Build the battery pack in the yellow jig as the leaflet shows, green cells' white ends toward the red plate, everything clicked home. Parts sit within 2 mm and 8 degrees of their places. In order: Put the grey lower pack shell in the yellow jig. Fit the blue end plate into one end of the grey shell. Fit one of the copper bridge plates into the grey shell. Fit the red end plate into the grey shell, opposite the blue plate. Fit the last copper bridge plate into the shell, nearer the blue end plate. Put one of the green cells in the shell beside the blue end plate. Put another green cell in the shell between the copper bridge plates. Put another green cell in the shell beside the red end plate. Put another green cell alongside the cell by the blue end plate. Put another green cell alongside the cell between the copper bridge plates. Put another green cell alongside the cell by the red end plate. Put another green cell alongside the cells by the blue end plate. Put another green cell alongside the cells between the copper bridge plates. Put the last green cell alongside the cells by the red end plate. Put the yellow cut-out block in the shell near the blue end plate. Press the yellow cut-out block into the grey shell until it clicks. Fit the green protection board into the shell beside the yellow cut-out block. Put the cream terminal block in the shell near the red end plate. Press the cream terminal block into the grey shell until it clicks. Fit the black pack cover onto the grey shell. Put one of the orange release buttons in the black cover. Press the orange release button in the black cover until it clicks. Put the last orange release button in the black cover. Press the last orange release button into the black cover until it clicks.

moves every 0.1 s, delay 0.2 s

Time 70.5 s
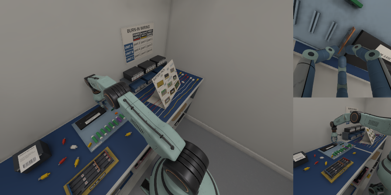C545 R405665385500600500436500423016t500484647i514508647m486508646e468582328

hold
Rt500505500i496497500m504498500
hold
R500501500t500505500i495497500m504498500
Rt500505500i495497500m504497500
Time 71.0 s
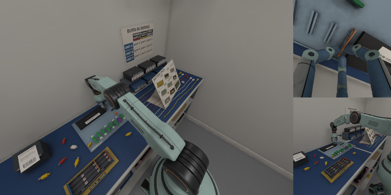C545 R405667385499600500436500423014t500485647i513508647m487508646e468583328

Rt500501500i495497500m504497500
Rt500499500i500500499m504497500
Rm505497499
Rt500506497i495497497m503498497
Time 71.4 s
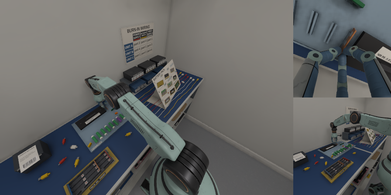C545 R405667385499600501436500423004t500490647i508505648m491506647e468583328

Rt500509496i490494495m507495495
Rt500511495i487492493m510493493
hold
hold
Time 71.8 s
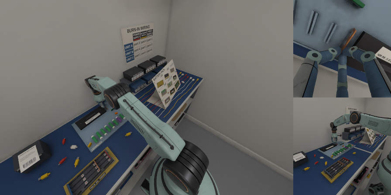C545 R405667385500600500436500423001t500490647i507505646m494505646e468583328

Ri490493494m510494494
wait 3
R500492500
R500484499
R500479496
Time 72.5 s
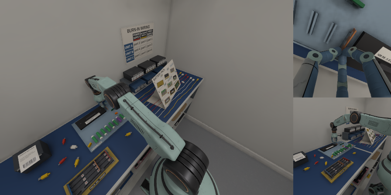C545 R405667385500600500436500423000t500490647i506504646m494504646e468583328

R501477490
R502480474
R503485456
R504489443
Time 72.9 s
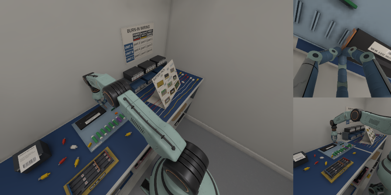C545 R406659383499600501436500423000t500490647i506504646m494504646e469576326

R505492435
R506495432499500499500
R506497432
R506498431i489492493
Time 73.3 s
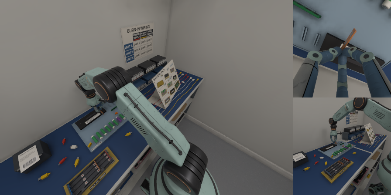C545 R408654360499600501436500423000t500490647i506504646m494504646e472555313

R505498431499501499500
R505499431
R505500431
R505501431
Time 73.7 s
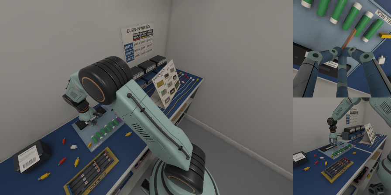C545 R411653330500600501436501424000t500490647i506504646m494504646e476542299

R505502431499501499500
R505503433
R505504433
R505507436
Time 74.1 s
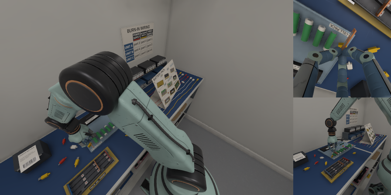C545 R414653299501600501435501424000t500490647i506504646m494504646e478535286

R504510443
R503511460499500499500
R501511478
R500507491
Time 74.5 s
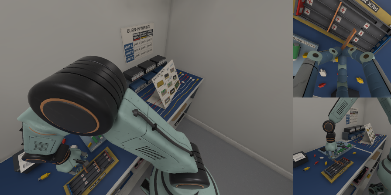C545 R416656272501600501435502424000t500490647i506504646m494504646e477533274

hold
R500500500
hold
R500501500
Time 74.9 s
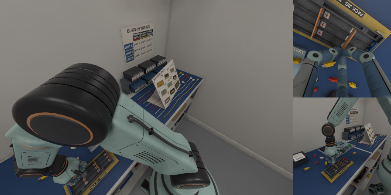C545 R417659266502600501435502424000t500490647i506504646m494504646e476534272

R500504500500500499500
R500507500500500498500
R500507501
R500506501
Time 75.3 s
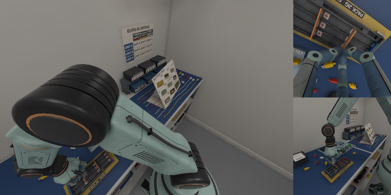C545 R417660266503600501435502424000t500490647i506504646m494504646e475535272

R500505500
R499504500
R499502501
R499501501
